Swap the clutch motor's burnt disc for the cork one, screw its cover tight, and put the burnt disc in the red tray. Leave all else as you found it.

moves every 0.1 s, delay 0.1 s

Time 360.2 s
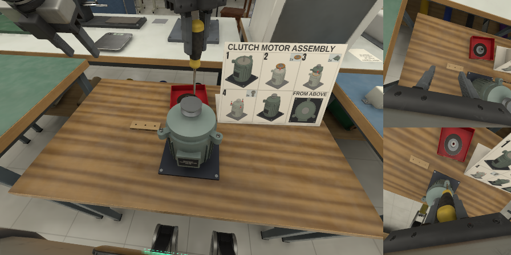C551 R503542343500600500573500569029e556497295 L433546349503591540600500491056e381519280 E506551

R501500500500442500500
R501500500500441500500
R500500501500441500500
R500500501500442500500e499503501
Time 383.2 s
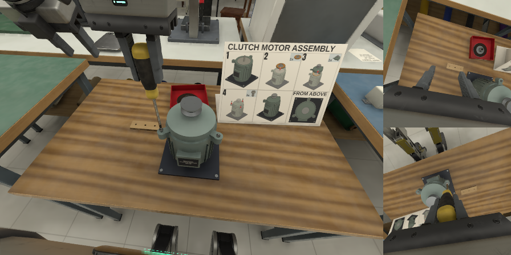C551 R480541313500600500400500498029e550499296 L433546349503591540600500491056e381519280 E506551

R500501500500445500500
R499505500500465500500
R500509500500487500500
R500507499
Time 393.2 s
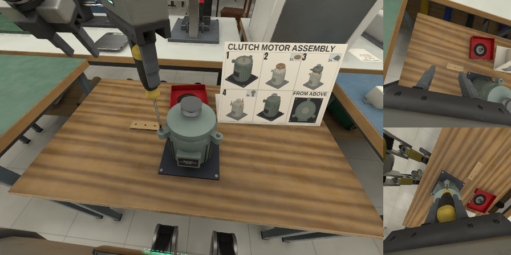C551 R481542313500600499425500566029e550496295 L433546349503591540600500491056e381519279 E506551

R500500500501441500500
R499500500500441500500
R499500500500442500500
R500500500500442500500
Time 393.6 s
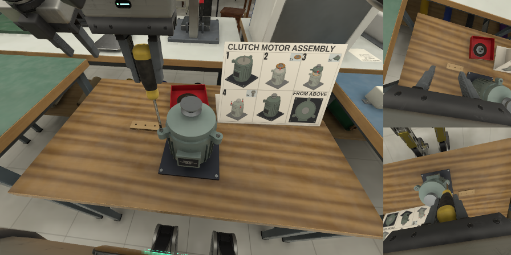C551 R481542313500600500401500485029e550501297 L433546349503591540600500491056e381519280 E506551

R500501500500445500500
R500505500500465500500
R499509499
R500507499500498500500
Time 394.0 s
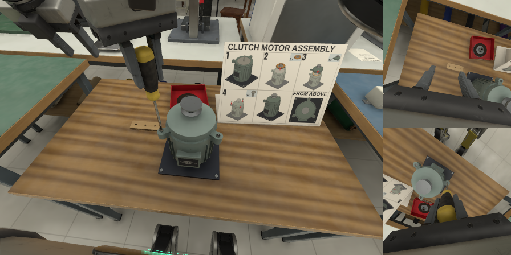C551 R480543313500600500422500438029e549504298 L433546349503591540600500491056e381519280 E506551

hold
hold
R500503501499525499500
R500503501499549499500e502491496
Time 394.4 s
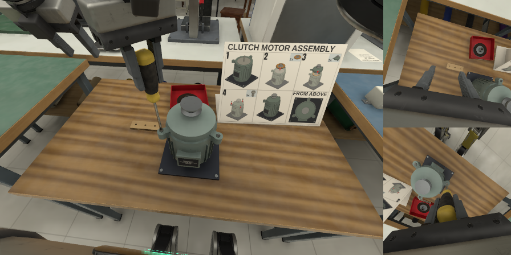C551 R480544313499600500420500440029e550505298 L433546349503591540600500491056e381519280 E506551

R501503500500558499500
R501503499500559500500
R501503500500560500500
R501503500499560500500
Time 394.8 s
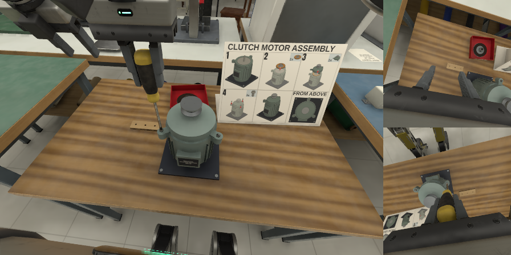C551 R481544313499600500402499520029e550500297 L433546349503591540600500491056e381519280 E506551

R500503500499560499500
R500503500500560499500
R500503499500560499500e500486493
R500503499500560500500
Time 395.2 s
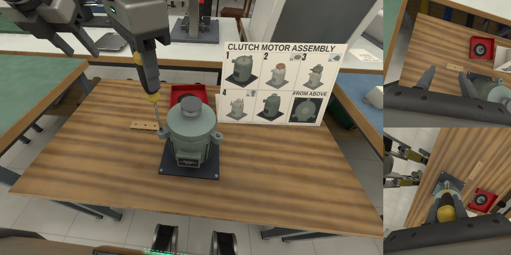C551 R481544313500600500453500588029e550496295 L433546349503591540600500491056e381519280 E506551

R500503500500560500500
R500503500500559500500
R500503500500559499500e497486491
R500503500500560499500
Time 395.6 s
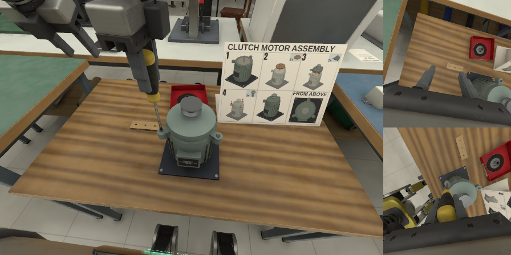C551 R481544313499600500546500589029e550489291 L433546349503591540600500491056e381519280 E506551

R499503500500560499500
R500503500500560500500
R500503500500560500500e494485487
R500503500500560500500
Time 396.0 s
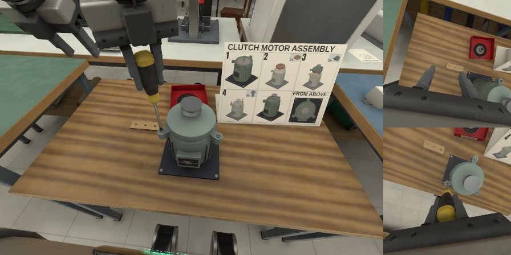C551 R481544313499600500595501531029e548485288 L433546349503591540600500491056e381519280 E506551

R499503500500560499500
R499503500500560499500
R500503500500560499500
R500502501500556500500
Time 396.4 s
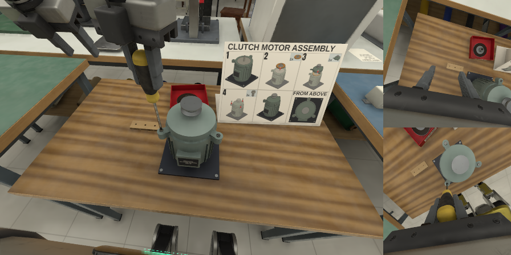C551 R480544313500600500585500447029e545479282 L433546349503591540600500491056e381519280 E506551

R500498500500535500500
R500493500500510500500
R500493500500479500500
R500496500500454500500e506507509
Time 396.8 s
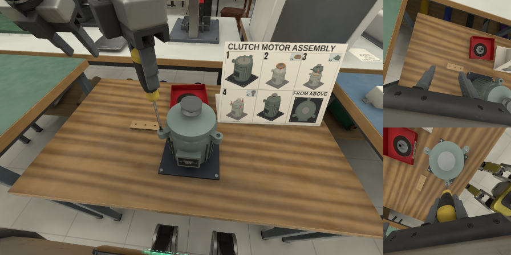C551 R480542313500600500567500426029e544476279 L433546349503591540600500491056e382519280 E506551

R500500500500443500500
R500500500500442500500
R501500500500442500500
R501500500500442500500
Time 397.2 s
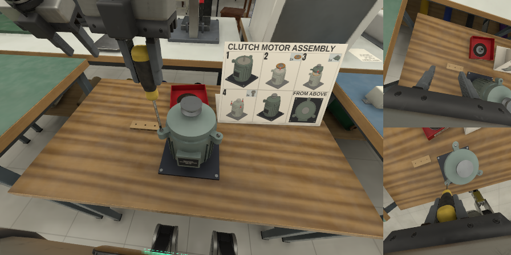C551 R480542313500600500600500492029e546480283 L433546349503591540600500491056e381519280 E506551

R501500500500442500500
R500500500500441500500
R500500500500441501500e504511509
R500500500500442501500
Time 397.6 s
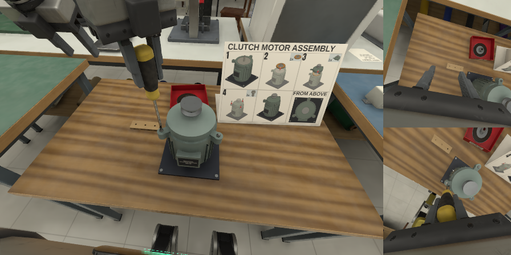C551 R481542313500600500570500571029e549486289 L433546349503591540600500491056e381519280 E506551

R501500500500442500500
R500500501500441500500
R500500501500441500500
R500500500500441500500
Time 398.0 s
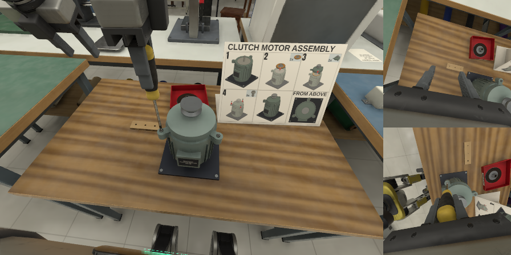C551 R481542313500600500480500598029e550493293 L433546349503591540600500491056e381519279 E506551

R500500500500441500500
R500500501500442500500e500509504
R500500501500442500500
R499500500500441500500
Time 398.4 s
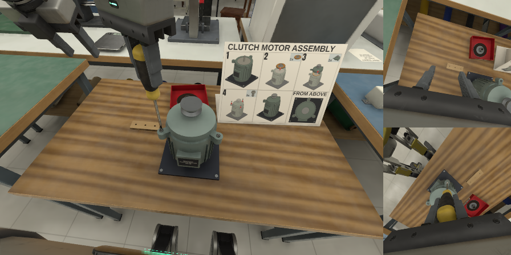C551 R481542313500600500412500548029e550498296 L433546349503591540600500491056e381519280 E506551

R499500500500441500500
R499500500500441500500
R500500500500442500500
R500501500500446500500
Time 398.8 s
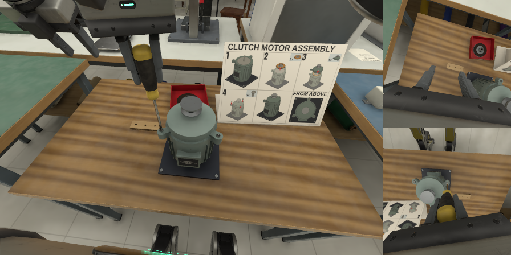C551 R481542313500600500407500464029e549503297 L433546349503591540600500491056e381519280 E506551

R500505500500465500500
R500509499500487500500
hold
R500503500
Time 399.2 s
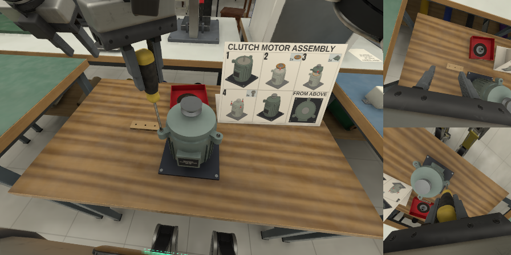C551 R480544313499600500422500437029e549505298 L433546349503591540600500491056e381519280 E506551

hold
hold
R501503500500524500500e502494498
R501503500500549500500
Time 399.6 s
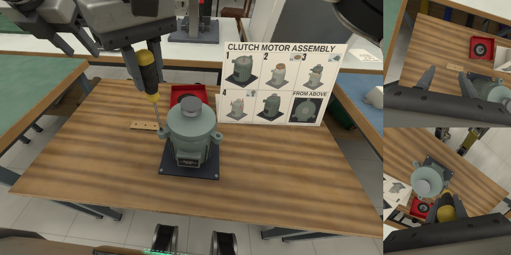C551 R480544313500600500415500447029e550504298 L433546349503591540600500491056e381519280 E506551

R501503500500559500500
R500503500500559499500
R500503500499559499500
R501503500499560500500
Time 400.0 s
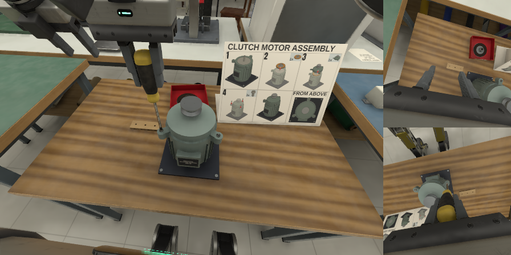C551 R480544313500600500405500530029e550500297 L433546349503591540600500491056e381519280 E506551

R501503500500560500500
R500503500500560500500e501487494
R500503500500560499500
R500503500500560500500
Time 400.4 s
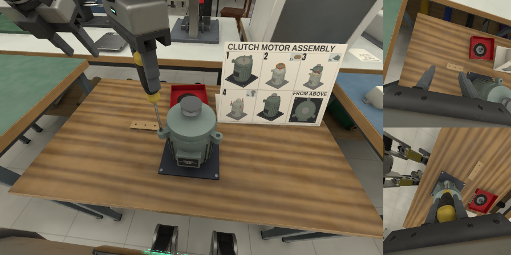C551 R481544313500600500452500588029e550497295 L433546349503591540600500491056e381519280 E506551

R500503500500560500500
R500503500500560500500
R500503500500560499500
R499503500500560499500e496485490
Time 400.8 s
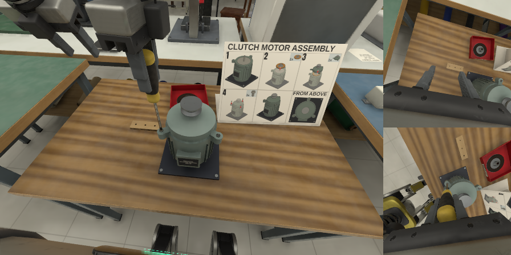C551 R481544313500600500546500589029e550491292 L433546349503591540600500491056e381519280 E506551

R500503500500560500500
R500503500500560500500
R500503500500560500500
R499503500500560499500
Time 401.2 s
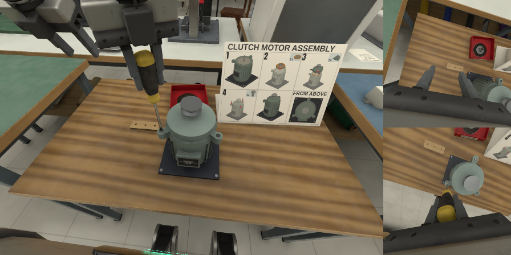C551 R481544313499600500598501521029e548484287 L433546349503591540600500491056e381519280 E506551

R499503500500560499500e491485486
R499503500500560499500
R500503500500559500500
R500502501500555500500
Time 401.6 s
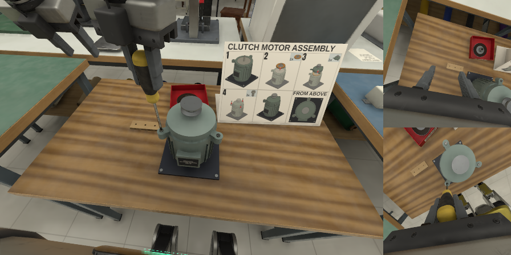C551 R480544313500600500579500439029e545478282 L433546349503591540600500491056e381519280 E506551

R500497501499536500500
R500493500500511499500
R500493500500479500500
R500497500500454500500
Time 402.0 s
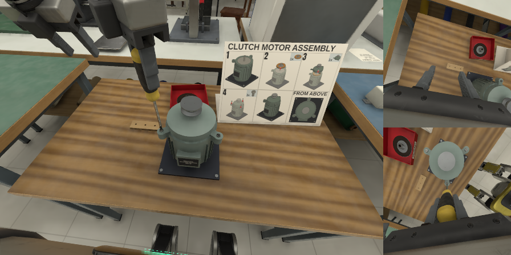C551 R480542313500600500562500421029e543476279 L433546349503591540600500491056e381519280 E506551

R501500500500444500500e508510512
R500500500500442500500
R500499499500441501500
R501500500500441501500
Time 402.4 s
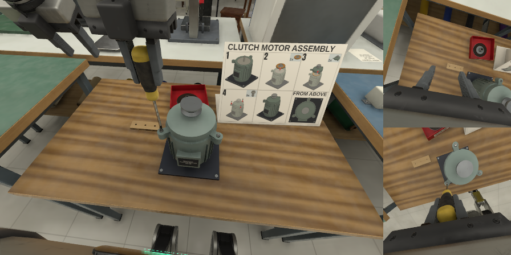C551 R480542313500600500600500492029e546481284 L433546349503591541600500491056e381519280 E506551

R501500501500442500500
R500500500500442500500
R500500500500441500500e503512508
R501500500500441500500
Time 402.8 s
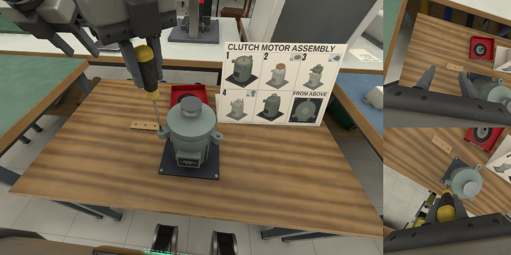C551 R481542313500600500562500579029e549489290 L433546349503591540600500491056e381519280 E506551

R500500500500442500500
R500500501500442500500
R500500501500441500500
R500500500500441501500
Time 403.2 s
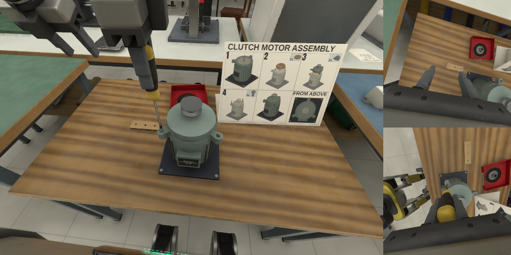C551 R481542313500600500480500598029e550494294 L433546349503591540600500491056e381519280 E506551

R500500500500441501500e501509505
R500500500500442500500
R499500500500442500500
R499500500500441500500
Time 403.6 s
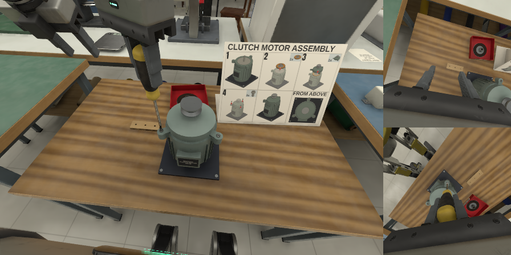C551 R481542313500600500418500557029e550498295 L433546349503591540600500491056e381519280 E506551

R500500501500441500500
R500500500500441500500
R499500500500441500500e499504501
R499501500501445500500e501496498
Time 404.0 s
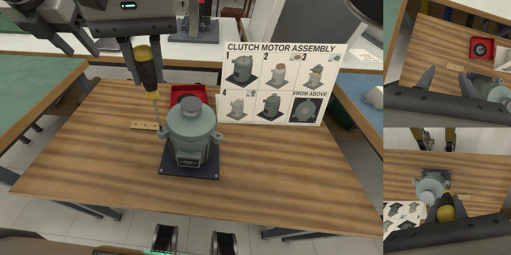C551 R480542313500600499407500463029e549503297 L433546349503591540600500491056e381519279 E506551

R500505500501466500500
R501508500500488500500
R500507500
hold
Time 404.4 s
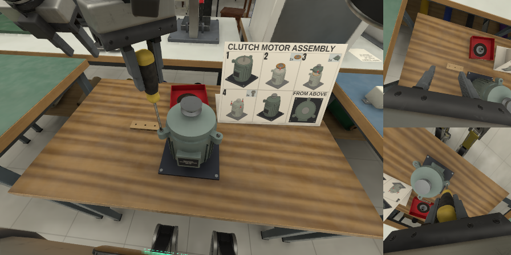C551 R480544313500600500423500437029e550503297 L433546349503591540600500491056e381519280 E506551

hold
R500503500500524500500
R501503500500548500500
R501503500500559500500
R500503500499560500500e501488495
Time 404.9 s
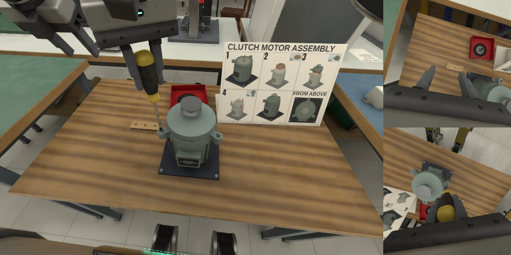C551 R480544313500600500406500466029e550501297 L433546349503591541600500491056e381519280 E506551

R500503500499560499500
R500503500500560499500
R501503500500560500500
R501503500500560500500
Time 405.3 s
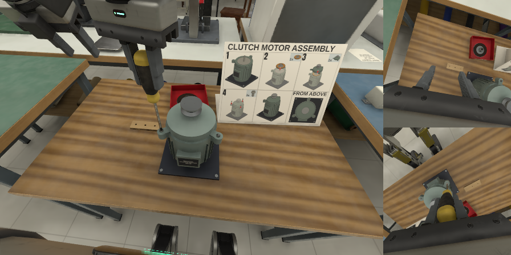C551 R481544313500600500414500550029e550496295 L433546349503591540600500491056e381519280 E506551

R500503500500560500500e499487493
R500503499500560499500
R500503499500560499500
R500503500500560499500
